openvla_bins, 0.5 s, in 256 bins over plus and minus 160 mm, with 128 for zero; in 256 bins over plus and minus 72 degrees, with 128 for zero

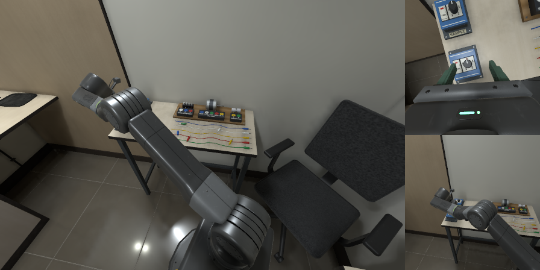R -420 -137 883, 14 33 93, 95 23 -23, 78. Camera 650, 0 -70 -71

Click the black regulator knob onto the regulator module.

141 128 107 128 128 128 203
